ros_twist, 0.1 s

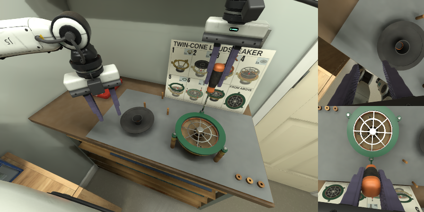R 525 -64 252, 0 0 -100, 15 99 0, 29. L 380 266 149, 0 0 -100, 66 -75 0, 51. Base. Head 15 45. Camera 149 21 476, 68 18 -71, 26 -97 0

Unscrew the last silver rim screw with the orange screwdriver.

right_twist: {linear: {x: 0.000, y: 0.000, z: 0.000}, angular: {x: 0.00, y: 0.00, z: -2.18}}
right_gripper: {position: 0.019}
left_twist: {linear: {x: 0.000, y: 0.000, z: 0.000}, angular: {x: 0.00, y: 0.00, z: 0.00}}
left_gripper: {position: 0.051}
cmd_vel: {linear: {x: 0.000, y: 0.000}, angular: {z: 0.00}}
head: {pan: 0.00, tilt: 0.00}
